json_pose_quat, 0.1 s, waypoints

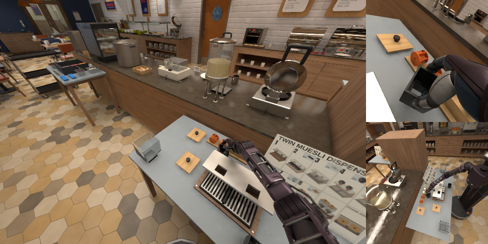R 634 -156 102, 6 26 -96, 100 -1 5, 59, tips 13 4 105, 20 76 105, 6 76 105, -8 33 51, -18 33 46. Base. Head 10 41. Camera 135 12 720, 75 13 -65, 17 -99 0
{"arm": {"position": [0.634, -0.156, 0.102], "rotation": [0.073, -0.703, -0.699, -0.112], "gripper": 0.059, "thumb": [0.013, 0.004, 0.105], "index": [0.020, 0.076, 0.105], "middle": [0.006, 0.076, 0.105], "ring": [-0.008, 0.033, 0.051], "little": [-0.018, 0.033, 0.046]}, "base": [0.000, 0.000, 0.000], "head": [0.170, 0.707]}

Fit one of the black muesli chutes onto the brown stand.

{"arm": {"position": [0.634, -0.155, 0.124], "rotation": [0.071, -0.705, -0.698, -0.109], "gripper": 0.045, "thumb": [0.017, 0.052, 0.090], "index": [0.019, 0.050, 0.102], "middle": [0.005, 0.051, 0.099], "ring": [-0.008, 0.034, 0.050], "little": [-0.018, 0.034, 0.045]}}
